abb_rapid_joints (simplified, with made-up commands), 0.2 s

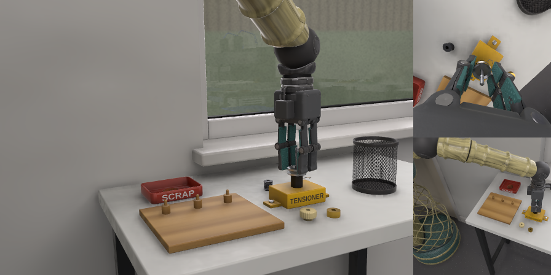R joints 123 45 13 63 -40 -61 -163, 823 -700 1016, 0 -1 -100, -48 -88 1, 36. Torso joints 736. Base. Camera -9 -852 1222, 91 38 -18, 38 -92 -4
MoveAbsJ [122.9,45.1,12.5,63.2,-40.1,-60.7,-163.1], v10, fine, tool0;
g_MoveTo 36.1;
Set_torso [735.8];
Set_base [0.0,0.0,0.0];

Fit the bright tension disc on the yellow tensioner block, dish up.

MoveAbsJ [122.7,45.0,12.6,63.1,-40.0,-60.7,-163.1], v10, fine, tool0;
g_MoveTo 46.2;
Set_base [0.1,0.0,0.0];
